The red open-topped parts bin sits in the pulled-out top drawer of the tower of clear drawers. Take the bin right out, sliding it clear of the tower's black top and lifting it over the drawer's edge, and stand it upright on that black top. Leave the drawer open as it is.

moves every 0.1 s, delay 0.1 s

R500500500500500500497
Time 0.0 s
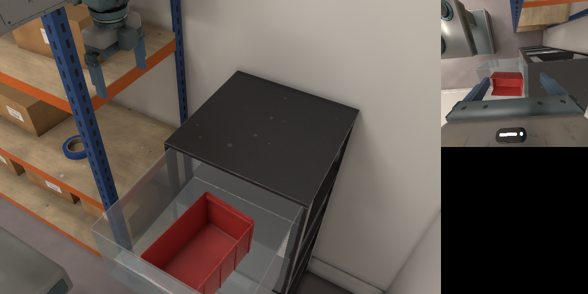C544 R450614416499600500552501586110e392572352

R501503498500498501500
R503507496501495501492
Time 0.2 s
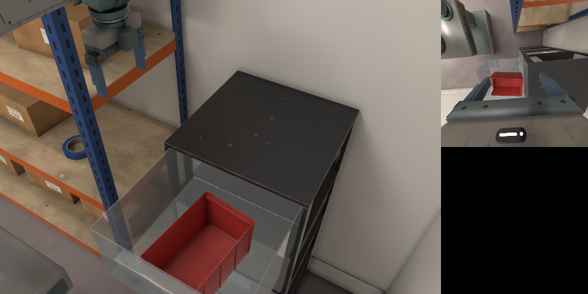C544 R450615415499600500551501586107e392572352

R508516492501488503500
R512525487502481505492
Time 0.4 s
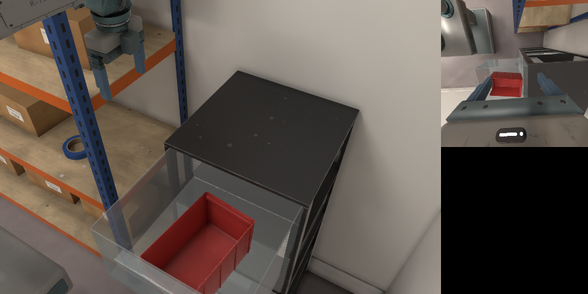C544 R451617414497600501544501590099e393572351

R516534483502477507500
R516537481501475508491
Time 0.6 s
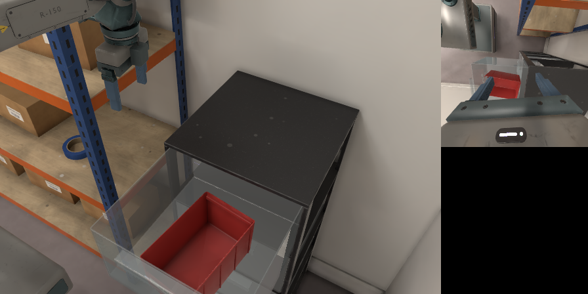C544 R455624411492600501529501596091e395573350

R517538480500473508500
R517538480500472508491
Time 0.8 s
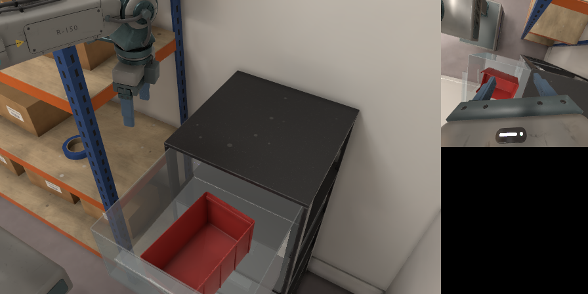C544 R458632407486599499510502599082e399575350

R518537479499473508500
R517537479498473508491
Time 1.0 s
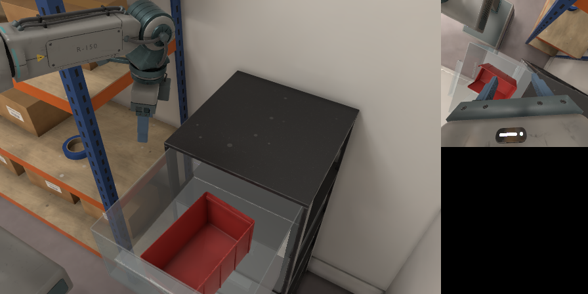C544 R462640402481598496490502600073e404577350

R518538479497473508500
R518538478497473507492
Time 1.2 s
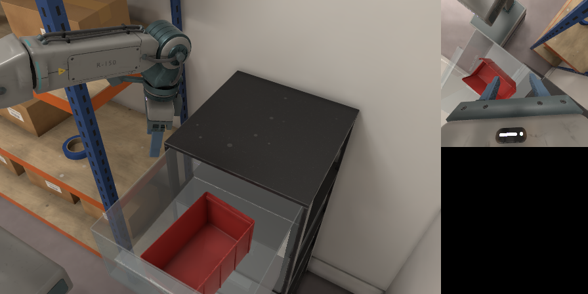C544 R465648398476597490471503596064e410580350

R519538478496473507500
R518537478495473507491
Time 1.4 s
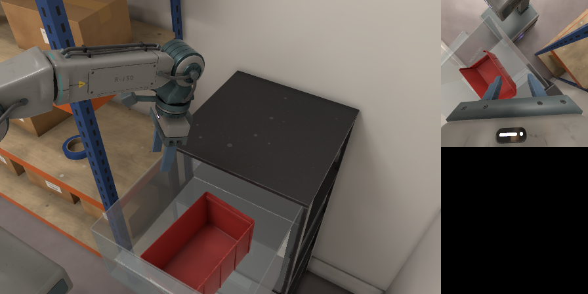C544 R469656393474595483453503588056e415584351

R519538478495473506500
R518539478495474505500
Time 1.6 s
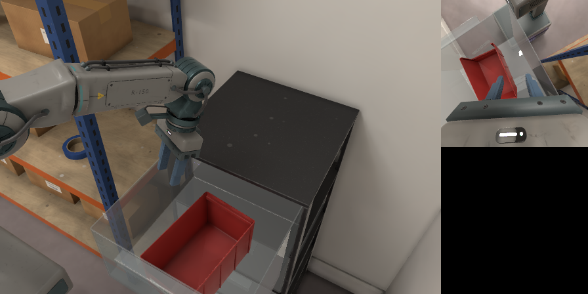C544 R473664389474593474436503577047e420588352

R513541480495479504500
R505543484497487502500
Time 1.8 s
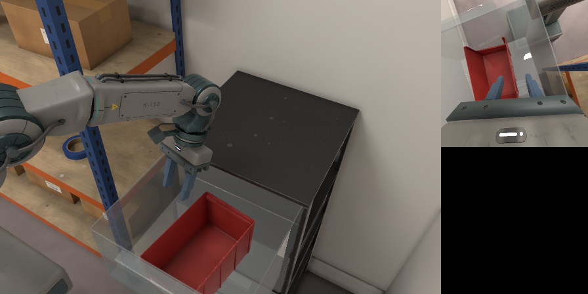C544 R476672384475591467425503566047e424592353

R499536489499494500500
R497525493
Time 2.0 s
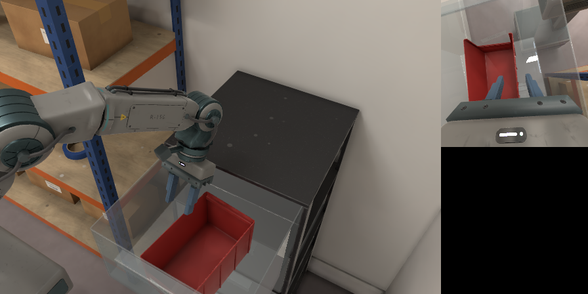C544 R476682381477591465421503561047e425593353

R498513497
R499505499500500500500
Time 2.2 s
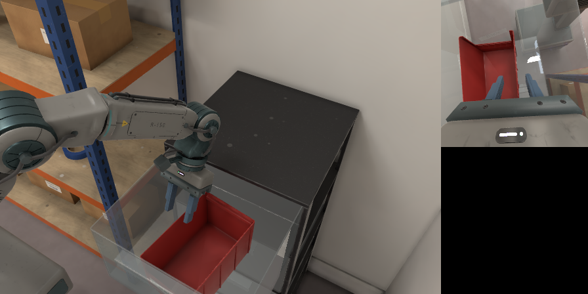C544 R476684381477591465421503561047e426594353

hold
hold
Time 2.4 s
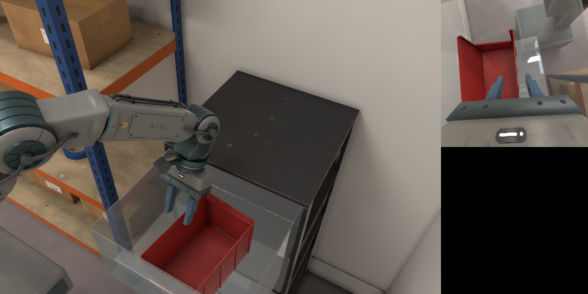C544 R476684381477591465421503561047e426594353

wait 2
R499503499
R498508498
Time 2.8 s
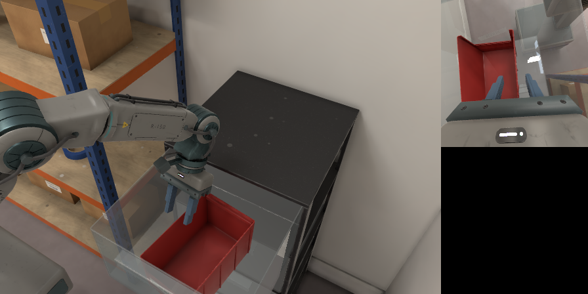C544 R476685381477591465421503561047e426594353

R497515497
R496520496
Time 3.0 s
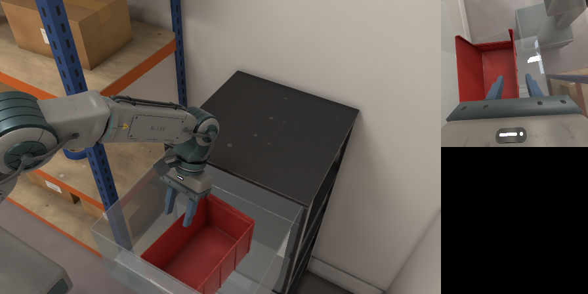C544 R475687380477591465421503561047e426594353

R496523495
R496523495
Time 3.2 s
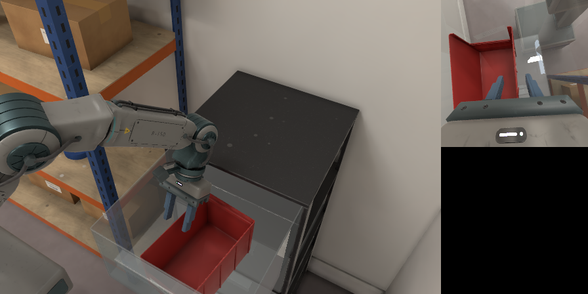C544 R474693379476591465421503561047e427595353

R497518497
R497512498
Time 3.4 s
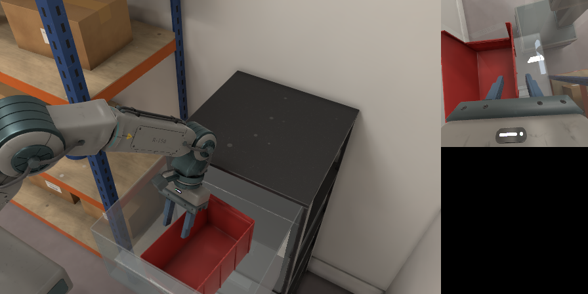C544 R473696379476591465421503561047e428596353

hold
R499502499
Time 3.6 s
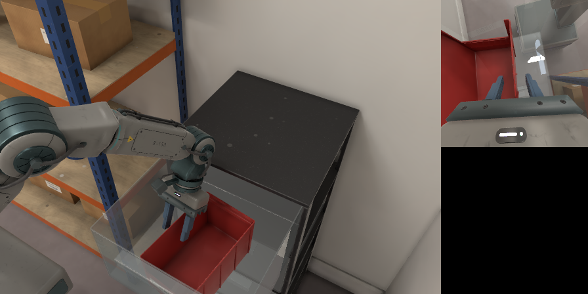C544 R473698378477591465421503561047e428596354

hold
hold
R500499500500500500460
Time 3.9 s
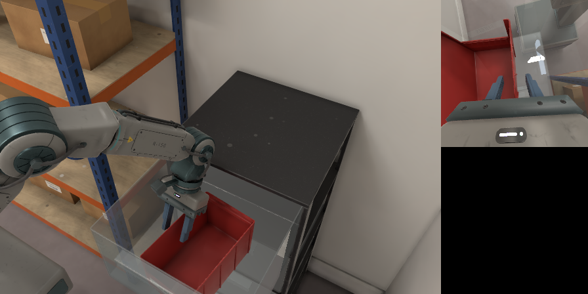C544 R473698378477591465421503561047e428596353

R500499500500500500460
R500500500500500500460
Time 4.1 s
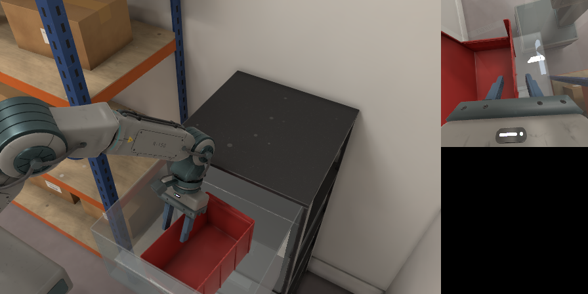C544 R473698378477591465421503561029e428596353

R500500500500500500486
R500500499500499500500
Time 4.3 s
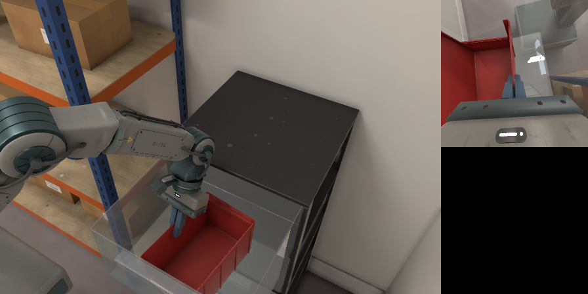C544 R473698378476591465421503561003e429596353

R500496498499494500500
R499491497499489499500
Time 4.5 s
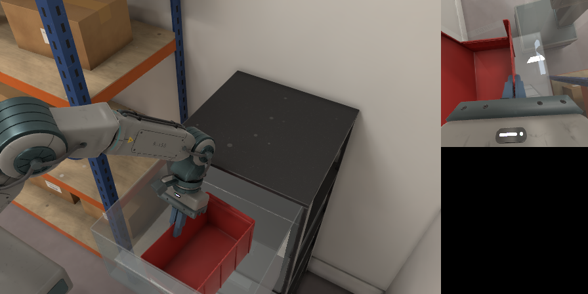C544 R473698378476591465420503561003e428596353

R498477498500491499500
R499463499500496499500
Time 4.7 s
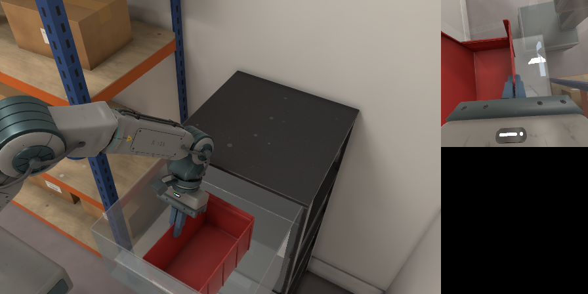C544 R473696378480590463415503553003e426594353

R501450499
R501444499
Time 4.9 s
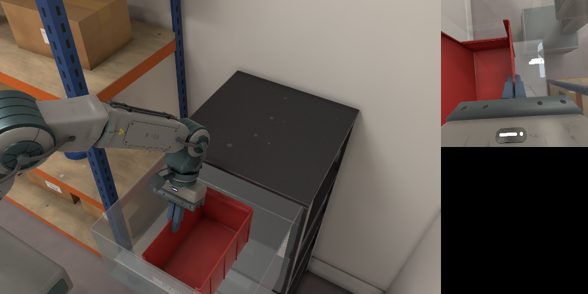C544 R473684377480591463415503552003e423590351

R500441499
R500441500
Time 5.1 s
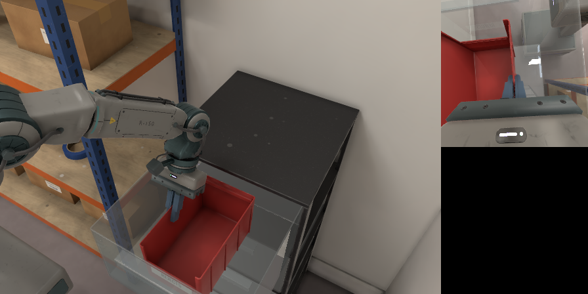C544 R473675377480591463415503552003e419586349

R500441500
R500442500
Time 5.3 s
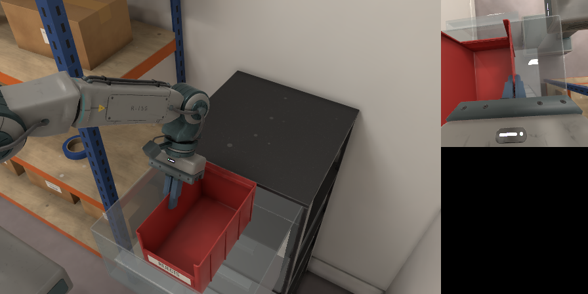C544 R473663377480591463415503552003e416584348

R500446499
R500452500
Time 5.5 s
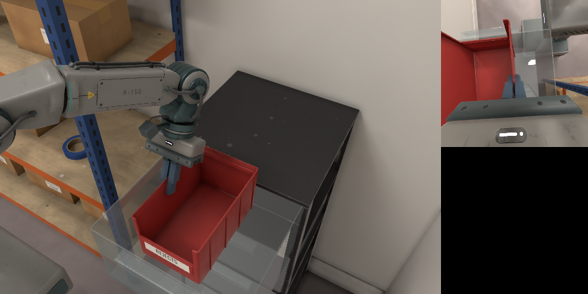C544 R473651377480591463415503552003e414582347

R500465500
R500478500
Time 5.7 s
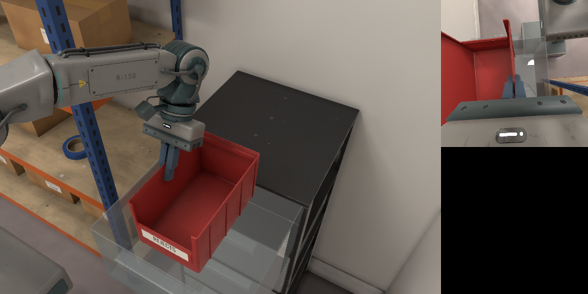C544 R473642377480591463415503552003e413581347

R500489499
hold
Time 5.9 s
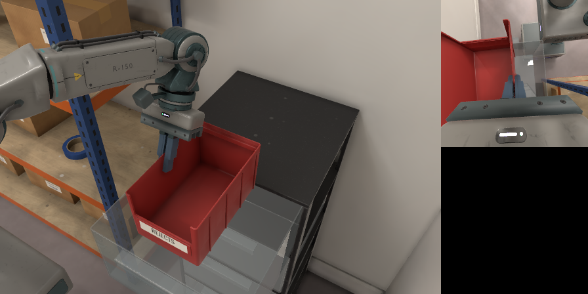C544 R473638377480591463415503552003e413581347

hold
R500500500499500499500
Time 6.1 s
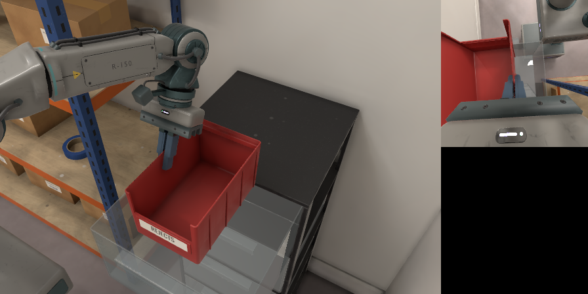C544 R473638377480591463415503552003e413581347

hold
R501499501499499499500
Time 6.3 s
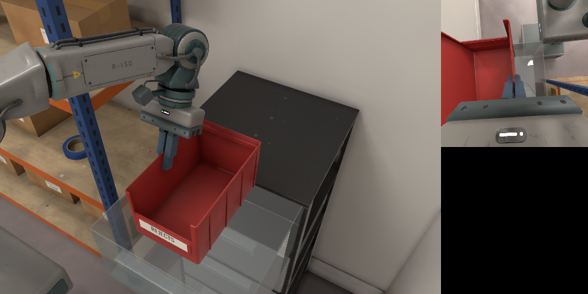C544 R473638377480590462415503552003e413581347

R504499503500495499500
R509499507500490499500
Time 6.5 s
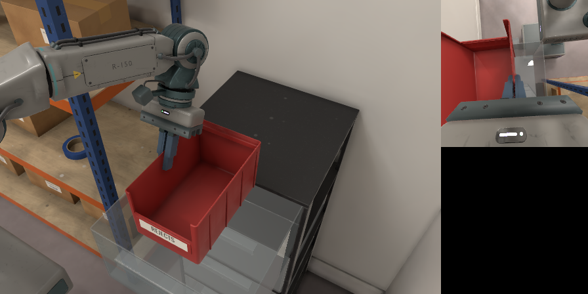C544 R473638378481590462414503551003e413582348

R515499513500483499500
R521499518499477499500
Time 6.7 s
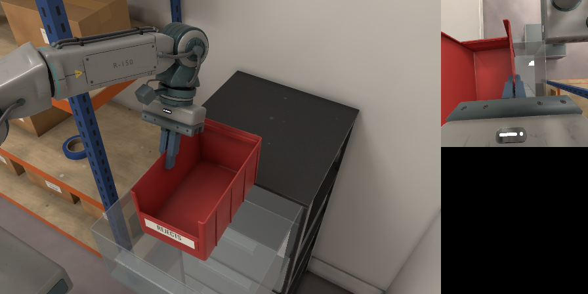C544 R475638379484591461410503543003e415583349

R523500521499474499500
R524500521500474499500
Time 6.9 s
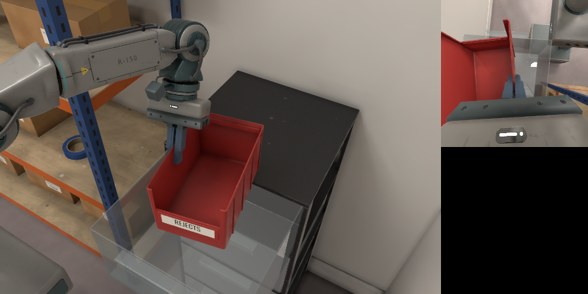C544 R481638384494590458402503521003e417586352

R524500521500474499500
R525499521500474499500
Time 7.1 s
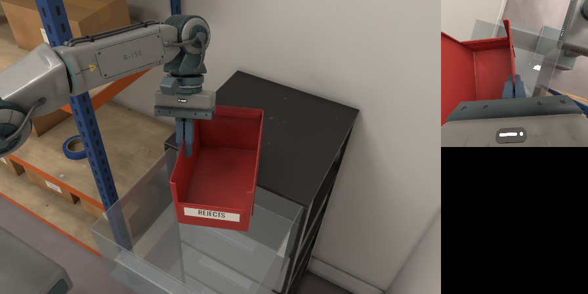C544 R485638388500591458400503507003e419589355

R524499521500474499500
R524499522500474499500
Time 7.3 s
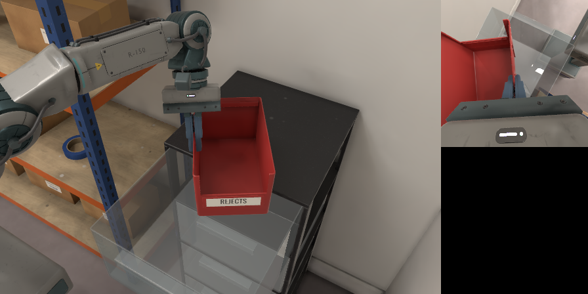C544 R490639392508591458401503488003e421591357

R524499522500474499500
R524500522500474499500
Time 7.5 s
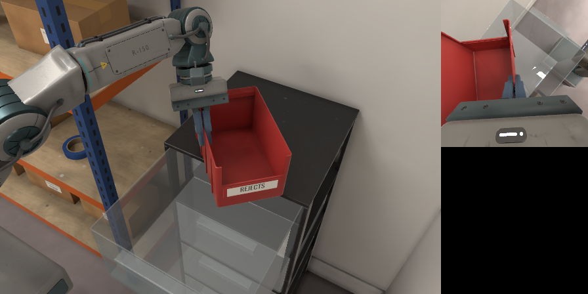C544 R495639397516591461405503469003e423594360

R524499522500473499500
R523499523500473499500
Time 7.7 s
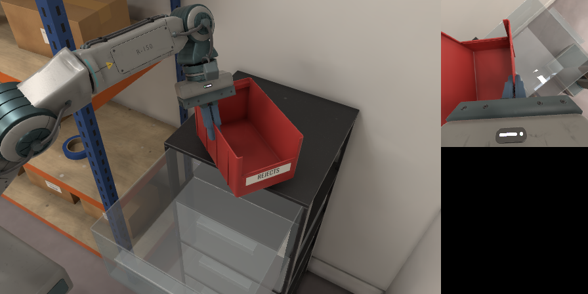C544 R500639401523591464413503451003e424597362

R523499523500474499500
R523500522500475498500
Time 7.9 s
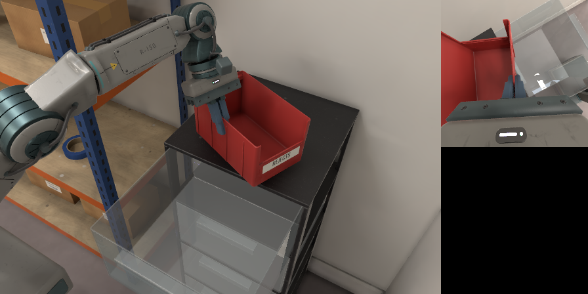C544 R505639406529591469424503435003e426600364

R520501520501478499500
R516502516501482499500
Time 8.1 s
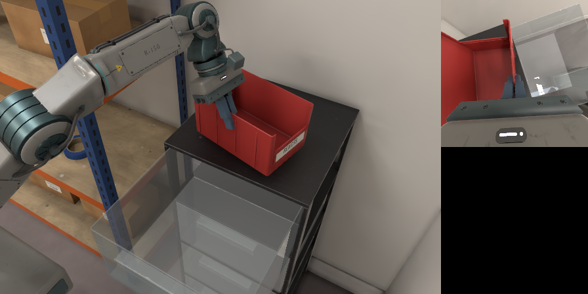C544 R510639411535590475437503422003e428603365

R509506510501489499500
R503510504
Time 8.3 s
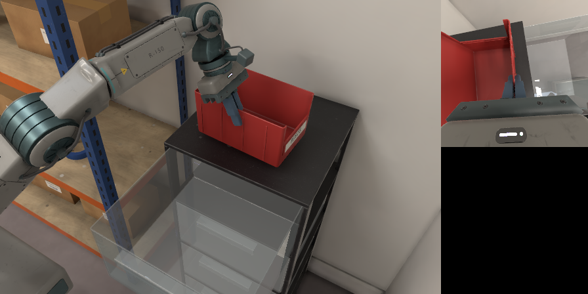C544 R513640414538590480447503415003e429604366

R500510501501499500500
R500507500
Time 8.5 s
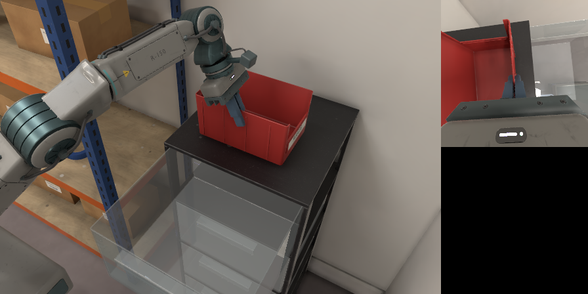C544 R513643414538590480448503415003e429603365

R500504500
hold
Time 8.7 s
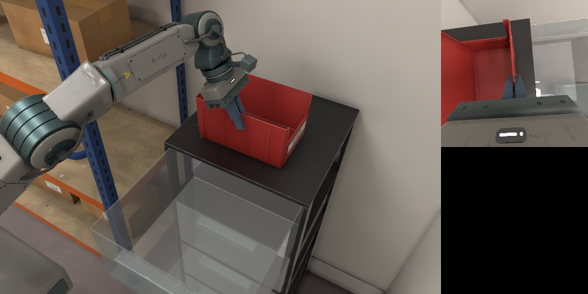C544 R513644414537591481448503414003e429603364

hold
hold
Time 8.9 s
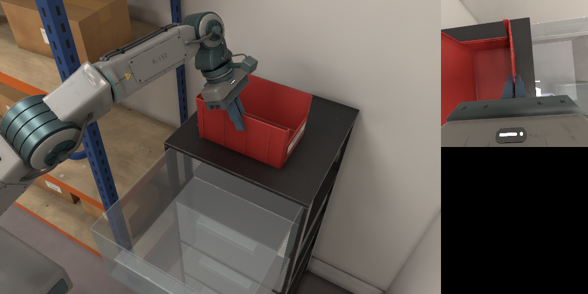C544 R513644414537591481448503415003e429604364

R500501500500500499540
R500501500500500499540
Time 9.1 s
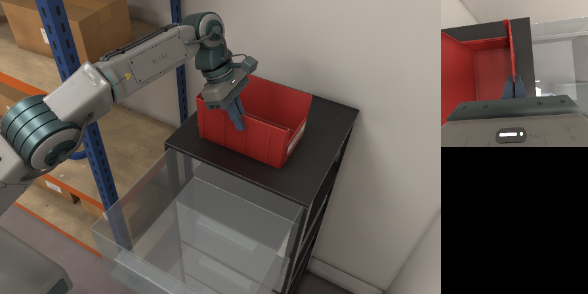C544 R513644414537591481448503415005e429604364

R501500500500500499526
hold
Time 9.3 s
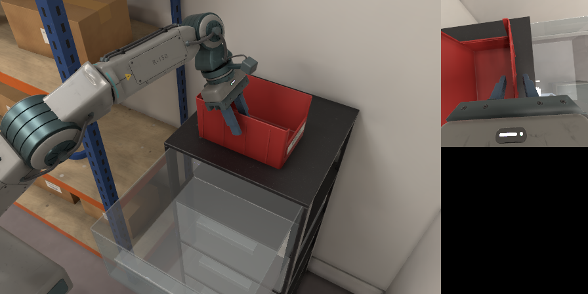C544 R513645414537591481448503415043e429603364

R499496501
R496491502
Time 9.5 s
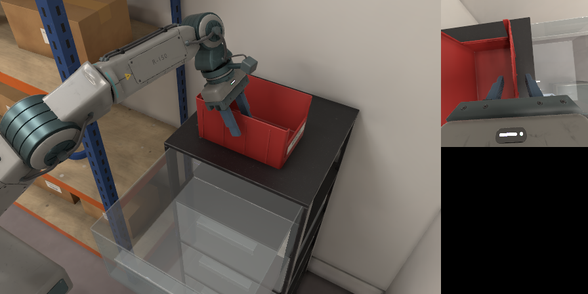C544 R513645414538591481448504415046e429603365

R492480503
R488469504
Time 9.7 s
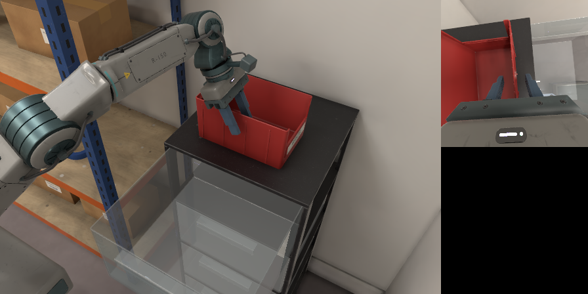C544 R512642415538591481448504415046e428603365

R483462498500500500518
R479462487
